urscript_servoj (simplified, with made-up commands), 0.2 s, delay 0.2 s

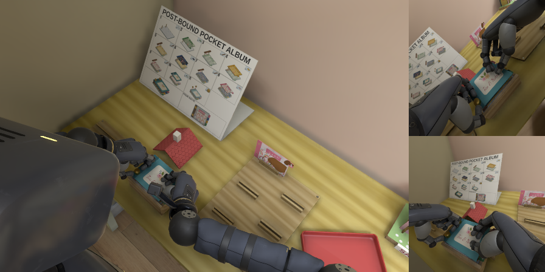R joints 47 24 -97 114 -9 -60 133, 405 102 90, 8 70 -71, 100 -9 1, 8, tips 15 35 124, 23 58 126, 6 58 125, -10 40 66, -21 39 60. L joints 8 54 -35 124 37 -57 18, 414 197 70, -1 -1 -100, -85 53 0, 12, tips 18 -28 107, 17 -66 108, 6 -43 74, -10 -39 65, -22 -39 59. Torso joints 767. Base. Camera 61 -177 896, 54 26 -80, 45 -89 2
right: servoj([0.8249, 0.4231, -1.6942, 1.9876, -0.1587, -1.0487, 2.3139])
right: rq_move(233)
right: set_thumb([0.015, 0.035, 0.124])
right: set_index([0.023, 0.058, 0.126])
right: set_middle([0.006, 0.058, 0.125])
right: set_ring([-0.010, 0.040, 0.066])
right: set_little([-0.021, 0.039, 0.060])
left: servoj([0.1392, 0.9380, -0.6192, 2.1607, 0.6419, -0.9863, 0.3168])
left: rq_move(224)
left: set_thumb([0.018, -0.028, 0.107])
left: set_index([0.017, -0.066, 0.108])
left: set_middle([0.006, -0.043, 0.074])
left: set_ring([-0.010, -0.039, 0.065])
left: set_little([-0.022, -0.039, 0.059])
set_torso([0.767])
set_base([0.000, 0.000, 0.0000])

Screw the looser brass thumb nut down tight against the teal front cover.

right: servoj([0.8221, 0.4200, -1.6960, 1.9771, -0.1531, -1.0446, 2.3151])
right: rq_move(227)
right: set_index([0.023, 0.058, 0.125])
right: set_middle([0.006, 0.062, 0.127])
right: set_ring([-0.010, 0.040, 0.067])
left: servoj([0.1269, 0.9247, -0.6131, 2.1676, 0.5958, -1.0060, 0.3599])
left: rq_move(234)
left: set_thumb([0.018, -0.032, 0.107])
left: set_index([0.018, -0.061, 0.108])
left: set_middle([0.006, -0.044, 0.074])
left: set_ring([-0.010, -0.040, 0.066])
left: set_little([-0.022, -0.040, 0.059])
set_base([0.000, 0.000, 0.0005])
